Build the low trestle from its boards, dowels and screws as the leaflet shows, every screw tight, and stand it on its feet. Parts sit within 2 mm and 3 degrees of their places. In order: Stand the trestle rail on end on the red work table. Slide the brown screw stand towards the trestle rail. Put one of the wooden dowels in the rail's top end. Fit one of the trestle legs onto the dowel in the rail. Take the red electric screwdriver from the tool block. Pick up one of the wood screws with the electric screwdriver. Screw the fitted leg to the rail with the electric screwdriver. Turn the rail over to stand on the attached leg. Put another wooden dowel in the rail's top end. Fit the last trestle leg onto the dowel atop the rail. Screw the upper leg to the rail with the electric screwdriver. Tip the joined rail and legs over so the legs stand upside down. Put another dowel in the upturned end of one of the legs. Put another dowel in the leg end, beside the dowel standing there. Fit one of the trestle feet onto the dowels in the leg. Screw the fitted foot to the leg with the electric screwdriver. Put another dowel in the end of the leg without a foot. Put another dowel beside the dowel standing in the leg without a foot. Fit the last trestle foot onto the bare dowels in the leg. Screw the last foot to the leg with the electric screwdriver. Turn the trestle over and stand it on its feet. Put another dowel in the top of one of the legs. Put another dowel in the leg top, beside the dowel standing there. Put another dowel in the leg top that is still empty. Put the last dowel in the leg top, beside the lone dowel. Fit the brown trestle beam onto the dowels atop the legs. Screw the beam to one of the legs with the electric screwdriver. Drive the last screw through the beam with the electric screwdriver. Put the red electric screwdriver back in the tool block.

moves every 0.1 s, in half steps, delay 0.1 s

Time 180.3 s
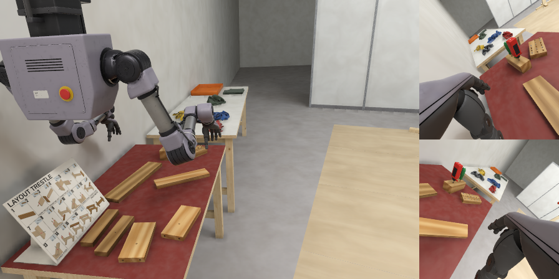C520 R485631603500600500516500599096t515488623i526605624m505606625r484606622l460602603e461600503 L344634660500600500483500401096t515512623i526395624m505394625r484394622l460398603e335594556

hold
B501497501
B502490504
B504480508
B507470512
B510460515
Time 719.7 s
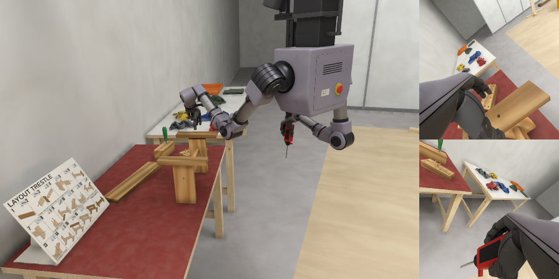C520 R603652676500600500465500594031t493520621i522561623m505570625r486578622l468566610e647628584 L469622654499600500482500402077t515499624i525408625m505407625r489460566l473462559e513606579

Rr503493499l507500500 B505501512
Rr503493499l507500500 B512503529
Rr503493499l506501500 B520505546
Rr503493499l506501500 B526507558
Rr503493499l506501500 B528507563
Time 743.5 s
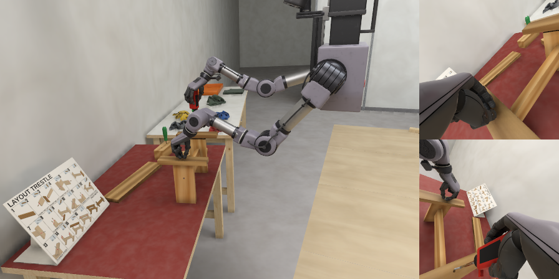C520 R469587650485599508416492447031t492519621i522561623m505570624r486577622l468565610e564569631 L454634571500600501589500454003t515462624i521444625m505444625r489460566l473462560e549610539

Rr503493499l506501500 Li500498500
Rr503493499l506501500
Rr503493499l506501500 Lt501499500m500501500
R502500499r503493499l506501500 Lt501491497i500504499m500505498r500500498l500500498
R502492499r503493499l506501500 Lt502483494i499508497m500508496r500500497
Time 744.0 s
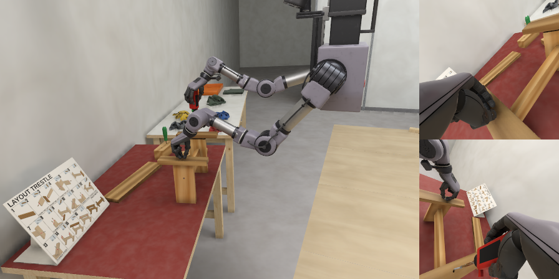C520 R469587650485599508416491447031t493519621i522561623m505570624r486577622l468565610e564569631 L454634571500600501589500454004t515462624i521443625m505444625r489460566l473462560e549610539

R502488499r503493499l507501500 Lt500503501i500500501m500498501r500500501l500500501
R500488500r503493499l507501500 Li500498501l500500501
R501492504r503493499l507501500 Ll500500501
R503496509r503493499l507501500 L500502500
R502500512t518548483r503493499l507501499
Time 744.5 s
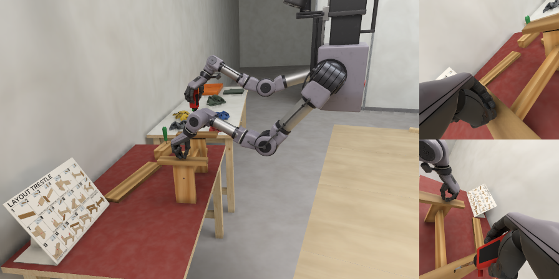C520 R469586650486599507416492447031t493519621i522561623m505570624r487577622l468565610e563568632 L454634571500600500589500454002t515462624i521444625m505444625r489460566l473462559e549610539

R500504506r503493499l507501499
R500506500r503493499l506502500
R500506500r503493499l506502500 Lt499502501i500498501
R500506500r503493499l506501500
R500506500r503493499l507501500
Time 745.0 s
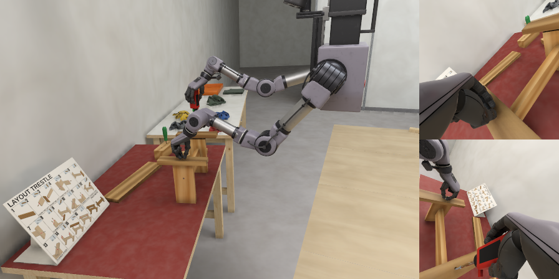C520 R470587651486599507416492447031t493519621i522561623m505570624r487577622l468566610e564569633 L454634571500600500589500454003t515462624i521444625m505444625r489460566l473462559e549610539

Rr503493499l507501500
Rr503493499l507501500
Rr503493499l507501500
Rr503493499l507501500
Rr503493499l507501500
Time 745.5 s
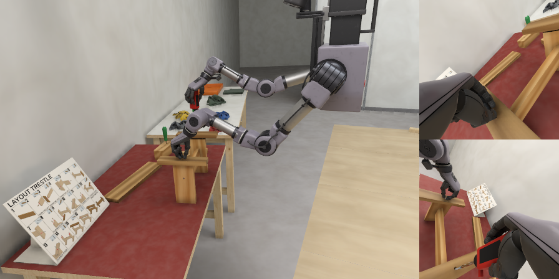C520 R469587651485599508416492447031t492519621i522561623m505570624r487577622l468565610e564569632 L454634571500600501589500454004t515462625i521444626m505444625r489460566l473462559e549610539

Rr503493499l507501500
Rt519548484r503493499l507501500 Li500498500
R502498499r503493499l507501500 Lt500502500
R502490499r503493499l507501499 Li500499500
R500486500r503493499l507501499
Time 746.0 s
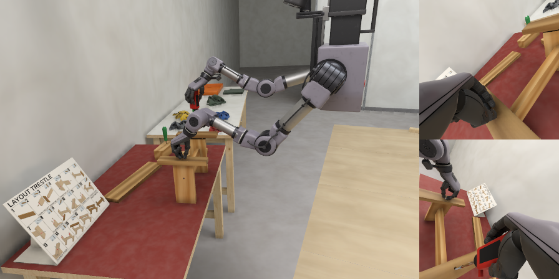C520 R470587651486599508416492447031t493519621i522561623m505570624r487577622l468565610e564569632 L454634571500600501589500454005t515463625i521443625m505444625r489460566l473462559e549610539

R498486501r503493499l506501500
R497492497r503493499l506502500
R493496492r503493499l506501500
R492498490r503493499l506501500 Li500501500
R496504495r503493499l506501500
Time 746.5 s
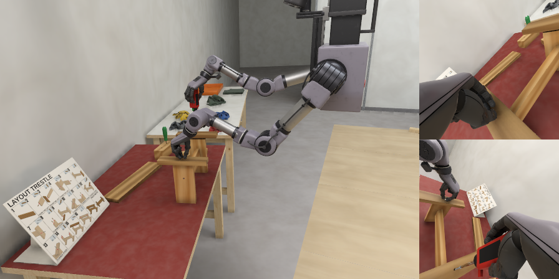C520 R469586650486599507416492447031t493519621i522561623m505570624r487577622l468565609e563568632 L454634571500600501589500454005t515463624i521442625m505444625r489460566l473462559e549610539

R499506498r503493499l506501500 Lt499500500
R501508502r503493499l506501500 Li500501499
R500506500r503493499l507501500
R500506500r503493499l507501500
R502508499r503493499l507501500 Lt500499500
